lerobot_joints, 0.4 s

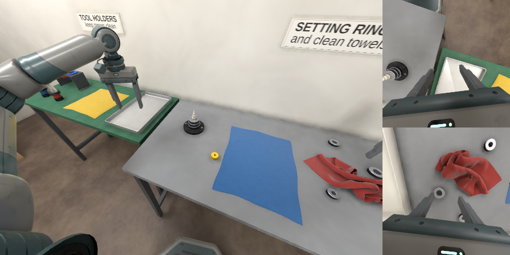R joints 97 74 -93 77 -88 93 -155, 556 -660 908, 0 1 -100, 38 92 1, 77. L joints 97 57 -81 97 96 -105 55, 597 387 1000, 0 0 -100, -24 97 0, 85. Torso joints 618. Base. Camera 136 14 1348, 72 14 -68, 18 -98 0
{"right_j1.pos": 96.9, "right_j2.pos": 74.4, "right_j3.pos": -93.5, "right_j4.pos": 76.8, "right_j5.pos": -88.3, "right_j6.pos": 93.4, "right_j7.pos": -155.0, "right_grip.pos": 60, "left_j1.pos": 97.3, "left_j2.pos": 56.8, "left_j3.pos": -80.6, "left_j4.pos": 97.4, "left_j5.pos": 96.0, "left_j6.pos": -104.7, "left_j7.pos": 55.4, "left_grip.pos": 66, "t1.pos": 617.7, "forward.pos": 0.0, "left.pos": 0.0, "turn_left.pos": 0.0}

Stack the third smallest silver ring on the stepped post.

{"right_j1.pos": 95.5, "right_j2.pos": 75.0, "right_j3.pos": -93.7, "right_j4.pos": 73.3, "right_j5.pos": -88.9, "right_j6.pos": 91.8, "right_j7.pos": -158.3, "right_grip.pos": 60, "left_j1.pos": 97.3, "left_j2.pos": 56.8, "left_j3.pos": -80.6, "left_j4.pos": 97.4, "left_j5.pos": 96.0, "left_j6.pos": -104.7, "left_j7.pos": 55.3, "left_grip.pos": 66, "t1.pos": 617.7, "forward.pos": 0.0, "left.pos": 0.0, "turn_left.pos": 0.0}
